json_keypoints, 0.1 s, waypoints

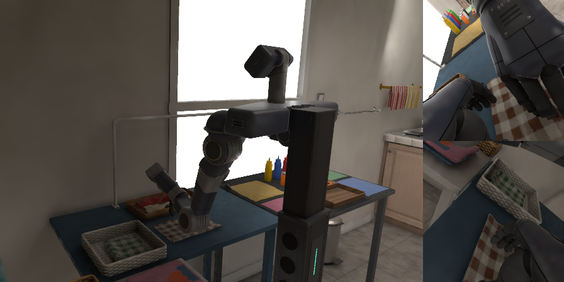R 335 71 51, 0 2 -100, 20 98 2, 62, tips 14 8 124, 21 86 125, 4 85 125, -13 86 122, -28 88 109. L 452 74 60, 0 -2 -100, 2 100 -2, 62, tips 15 -8 124, 21 -85 125, 4 -85 125, -13 -86 122, -28 -88 109. Base. Camera -634 997 706, 68 -70 -22, -71 -70 4
{"right": {"points": [334.8, 68.6, 171.0, 326.8, 30.3, 50.3, 343.5, 111.0, 51.7], "thumb": [14.5, 8.0, 124.4], "index": [20.9, 85.5, 125.4], "middle": [3.9, 85.3, 125.5], "ring": [-12.7, 86.2, 121.7], "little": [-27.8, 88.3, 109.1]}, "left": {"points": [452.0, 76.2, 179.6, 452.9, 114.8, 58.9, 451.1, 33.0, 60.4], "thumb": [14.7, -8.2, 124.1], "index": [21.0, -85.0, 125.4], "middle": [3.9, -85.1, 125.4], "ring": [-12.6, -85.5, 121.8], "little": [-28.0, -87.9, 109.5]}, "base": [0.0, 0.0, 0.000]}

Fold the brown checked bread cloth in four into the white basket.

{"right": {"points": [337.6, 71.3, 165.0, 329.9, 33.2, 44.2, 346.2, 113.7, 45.8], "thumb": [14.6, 8.1, 124.4], "index": [20.9, 84.7, 125.4], "middle": [3.9, 85.7, 125.5], "ring": [-12.6, 86.4, 121.7], "little": [-27.4, 88.0, 109.1]}, "left": {"points": [455.3, 72.7, 169.6, 456.8, 111.4, 48.8, 454.3, 29.4, 50.4], "thumb": [14.8, -9.0, 124.1], "index": [20.9, -84.7, 125.4], "middle": [3.9, -84.7, 125.4], "ring": [-12.6, -85.1, 121.8], "little": [-27.9, -87.3, 109.5]}, "base": [-0.5, 0.0, 0.000]}
